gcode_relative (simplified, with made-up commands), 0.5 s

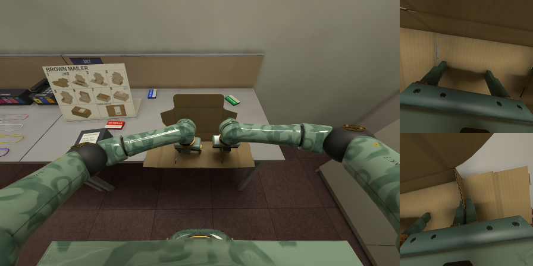R 501 -111 783, 30 0 -95, 0 -100 0, 3. L 489 51 767, 19 -2 -98, -10 -100 0, 90. Base. Head 0 52. Camera 145 0 1344, 62 0 -78, 0 -100 0

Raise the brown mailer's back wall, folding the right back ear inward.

T1 G91 G1 X1.5 Y-0.1 Z-14.2 A-0.2 B-3.1 C-0.2 S5.1
T2 G91 G1 X0.0 Y0.0 Z0.0 A0.0 B0.0 C0.0 S90.0
